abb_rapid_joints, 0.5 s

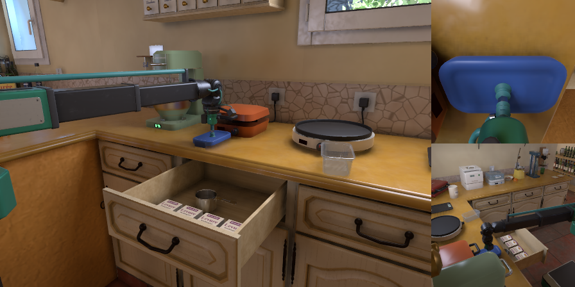R joints -80 89 212 220 0 -89 -113, 201 899 209, 0 0 -100, 23 -97 0, 0. Torso joints 628. Camera 838 -30 523, -53 79 -29, 83 55 -2
MoveAbsJ [-80.5,89.2,212.0,219.8,0.1,-89.1,-113.1], vmax, fine, tool0;
g_MoveTo 0.0;
Set_torso [628.4];

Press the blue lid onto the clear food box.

MoveAbsJ [-80.0,91.4,196.6,204.4,0.1,-91.3,-115.4], vmax, fine, tool0;
